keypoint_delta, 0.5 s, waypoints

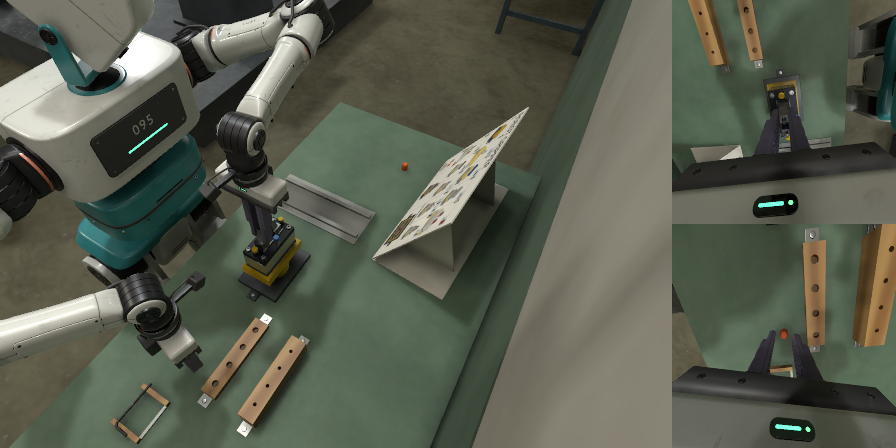R -289 835 295, 1 100 0, 69 0 -72, 32. L -150 707 517, -1 100 -1, -86 0 51, 15. Base. Camera 882, 0 80 60, 100 -1 0

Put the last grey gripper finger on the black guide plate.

R500514500 L500502500506501496494501504 B500500500
